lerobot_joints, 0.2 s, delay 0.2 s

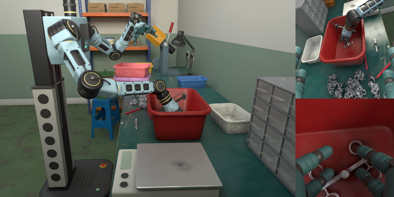R joints 28 35 -40 81 -158 57 -51, 611 -287 40, 58 -7 -81, -12 -99 0, 32, tips 19 -24 131, 19 24 131, -19 24 131, -19 -24 131. L joints 39 37 -9 120 -87 88 -133, 447 102 423, 22 -83 -52, -94 -4 -35, 112, tips 19 66 131, 19 -66 131, -19 -66 131, -19 66 131. Torso joints 691. Camera 384 -1240 487, 6 95 -32, 100 -6 0
{"right_j1.pos": 28.3, "right_j2.pos": 35.3, "right_j3.pos": -39.7, "right_j4.pos": 80.8, "right_j5.pos": -157.7, "right_j6.pos": 56.5, "right_j7.pos": -50.6, "right_grip.pos": 28, "right_thumb_x.pos": 18.6, "right_thumb_y.pos": -23.7, "right_thumb_z.pos": 131.2, "right_index_x.pos": 18.6, "right_index_y.pos": 24.2, "right_index_z.pos": 131.2, "right_middle_x.pos": -18.6, "right_middle_y.pos": 23.9, "right_middle_z.pos": 131.0, "right_ring_x.pos": -18.6, "right_ring_y.pos": -23.9, "right_ring_z.pos": 131.1, "left_j1.pos": 39.3, "left_j2.pos": 36.8, "left_j3.pos": -9.0, "left_j4.pos": 120.5, "left_j5.pos": -87.0, "left_j6.pos": 88.1, "left_j7.pos": -133.2, "left_grip.pos": 100, "left_thumb_x.pos": 18.6, "left_thumb_y.pos": 66.1, "left_thumb_z.pos": 131.0, "left_index_x.pos": 18.6, "left_index_y.pos": -66.2, "left_index_z.pos": 131.0, "left_middle_x.pos": -18.6, "left_middle_y.pos": -66.2, "left_middle_z.pos": 131.0, "left_ring_x.pos": -18.6, "left_ring_y.pos": 66.2, "left_ring_z.pos": 131.0, "t1.pos": 690.8}

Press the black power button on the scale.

{"right_j1.pos": 28.8, "right_j2.pos": 36.8, "right_j3.pos": -39.0, "right_j4.pos": 84.0, "right_j5.pos": -156.5, "right_j6.pos": 59.3, "right_j7.pos": -50.6, "right_grip.pos": 28, "right_thumb_x.pos": 18.6, "right_thumb_y.pos": -24.0, "right_thumb_z.pos": 131.2, "right_index_x.pos": 18.6, "right_index_y.pos": 24.0, "right_index_z.pos": 131.3, "right_middle_x.pos": -18.6, "right_middle_y.pos": 24.0, "right_middle_z.pos": 131.1, "right_ring_x.pos": -18.6, "right_ring_y.pos": -23.7, "right_ring_z.pos": 131.2, "left_j1.pos": 39.3, "left_j2.pos": 36.8, "left_j3.pos": -9.0, "left_j4.pos": 120.5, "left_j5.pos": -87.0, "left_j6.pos": 88.1, "left_j7.pos": -133.2, "left_grip.pos": 100, "left_thumb_x.pos": 18.6, "left_thumb_y.pos": 66.1, "left_thumb_z.pos": 131.0, "left_index_x.pos": 18.6, "left_index_y.pos": -66.2, "left_index_z.pos": 131.0, "left_middle_x.pos": -18.6, "left_middle_y.pos": -66.2, "left_middle_z.pos": 131.0, "left_ring_x.pos": -18.6, "left_ring_y.pos": 66.2, "left_ring_z.pos": 131.0, "t1.pos": 690.8}
